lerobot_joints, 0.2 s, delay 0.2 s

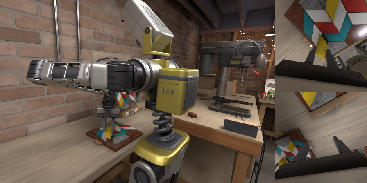R joints 105 60 -114 123 -90 77 69, 364 -232 151, 0 0 -100, -14 -99 0, 80. L joints 90 29 -114 134 -107 73 55, 257 86 85, 0 0 -100, -79 -62 0, 33. Torso joints 478. Base. Camera -288 552 439, 60 -77 -20, -78 -62 4
{"right_j1.pos": 104.6, "right_j2.pos": 59.6, "right_j3.pos": -113.7, "right_j4.pos": 122.7, "right_j5.pos": -89.6, "right_j6.pos": 76.6, "right_j7.pos": 69.4, "right_grip.pos": 72, "left_j1.pos": 90.2, "left_j2.pos": 29.4, "left_j3.pos": -114.2, "left_j4.pos": 133.6, "left_j5.pos": -106.9, "left_j6.pos": 72.9, "left_j7.pos": 54.9, "left_grip.pos": 30, "t1.pos": 478.0, "forward.pos": 0.0, "left.pos": 0.0, "turn_left.pos": 0.0}

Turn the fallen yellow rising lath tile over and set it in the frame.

{"right_j1.pos": 104.6, "right_j2.pos": 59.6, "right_j3.pos": -113.7, "right_j4.pos": 122.7, "right_j5.pos": -89.6, "right_j6.pos": 76.6, "right_j7.pos": 69.3, "right_grip.pos": 72, "left_j1.pos": 89.3, "left_j2.pos": 27.4, "left_j3.pos": -113.8, "left_j4.pos": 134.0, "left_j5.pos": -107.6, "left_j6.pos": 73.5, "left_j7.pos": 58.3, "left_grip.pos": 26, "t1.pos": 478.0, "forward.pos": 0.0, "left.pos": 0.0, "turn_left.pos": 0.0}
